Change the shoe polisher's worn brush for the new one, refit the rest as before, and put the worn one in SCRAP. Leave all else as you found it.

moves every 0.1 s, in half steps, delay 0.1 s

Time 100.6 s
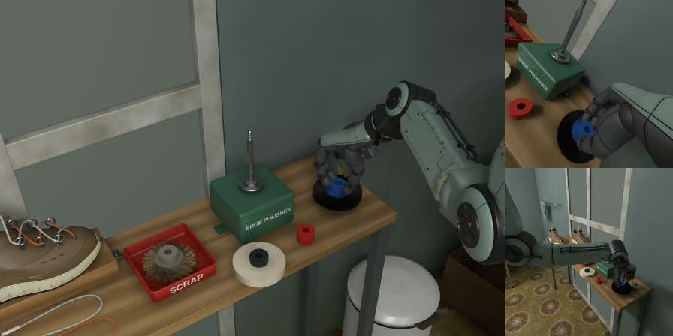C537 R543687489500600500427500568027t520532649i531578650m508578650r487548575e579623387

R484404497t501519495i499491497m500489496r500501497
R474398493t501521494r500501497
R460398492t501522494i499490497m500488495r500501497
R447402488r500501497
R438408486
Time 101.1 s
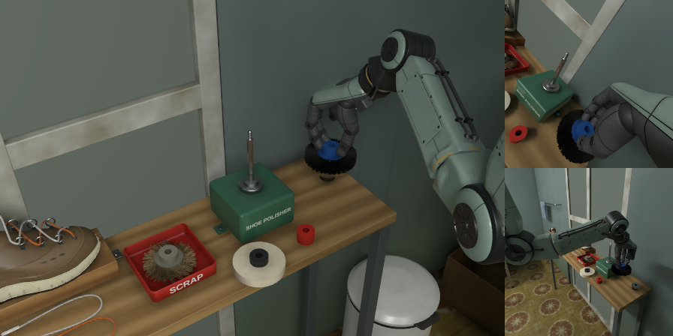C537 R537661488500600501427500569027t520532649i531577650m508577650r486550570e578623387

R432412486
R427418484r500502499
R419422483
R415432482
R411442481
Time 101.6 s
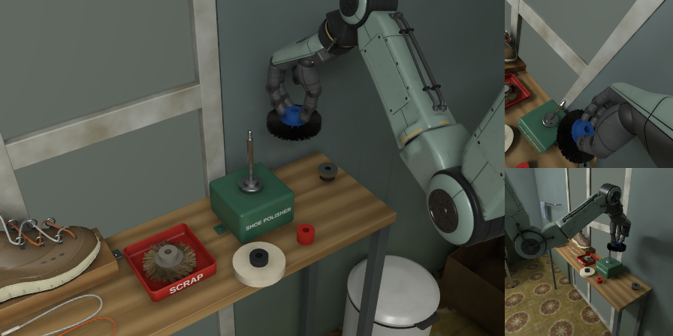C537 R517638483500600501427500569027t520532649i531577650m508577650r486552568e572621394

R414466481
R424492481
R452516488
R481526497
R497520500
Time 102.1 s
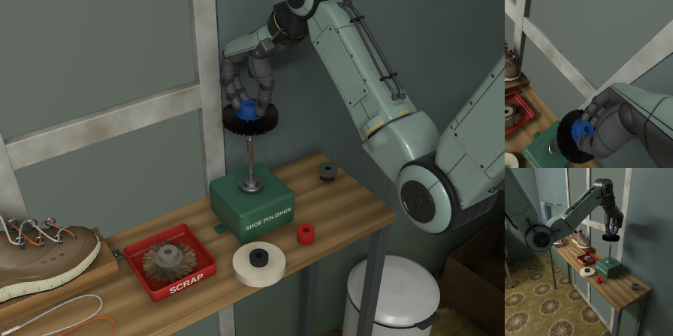C537 R498635479501600500427500569027t520532649i531577650m508577650r486552568e563618398

hold
hold
hold
R500510500
R502520501
